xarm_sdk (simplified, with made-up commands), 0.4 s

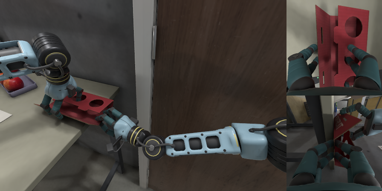R 472 200 2, 44 90 0, 0 0 100, 0, tips 19 -6 130, 19 6 131, -19 6 130, -19 -5 131. L 477 329 45, 19 29 -94, 95 -29 10, 72, tips 19 40 131, 19 -49 131, -19 -45 131, -19 40 131. Base. Head 7 37. Camera 139 12 373, 79 9 -61, 12 -99 0
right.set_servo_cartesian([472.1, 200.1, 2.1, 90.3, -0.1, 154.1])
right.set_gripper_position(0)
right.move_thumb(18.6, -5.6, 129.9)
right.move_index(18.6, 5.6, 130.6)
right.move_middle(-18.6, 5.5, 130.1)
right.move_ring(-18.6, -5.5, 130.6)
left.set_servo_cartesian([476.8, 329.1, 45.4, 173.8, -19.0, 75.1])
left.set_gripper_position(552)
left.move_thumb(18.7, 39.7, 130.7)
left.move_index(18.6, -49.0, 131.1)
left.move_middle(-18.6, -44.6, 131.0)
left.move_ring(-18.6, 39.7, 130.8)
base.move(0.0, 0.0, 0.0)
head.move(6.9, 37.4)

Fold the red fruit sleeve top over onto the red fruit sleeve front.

right.set_servo_cartesian([471.1, 200.8, 2.7, 90.2, -0.1, 154.7])
right.move_thumb(18.8, 18.1, 115.6)
right.move_index(18.6, -33.2, 95.7)
right.move_middle(-18.6, -29.5, 102.8)
right.move_ring(-18.6, 32.4, 97.7)
left.set_servo_cartesian([476.8, 329.3, 44.8, 173.9, -18.9, 75.1])
left.set_gripper_position(424)
left.move_thumb(18.7, 34.1, 130.8)
left.move_index(18.6, -35.2, 131.1)
left.move_middle(-18.6, -32.5, 131.0)
left.move_ring(-18.6, 31.5, 131.0)
base.move(0.0, 0.1, 0.0)
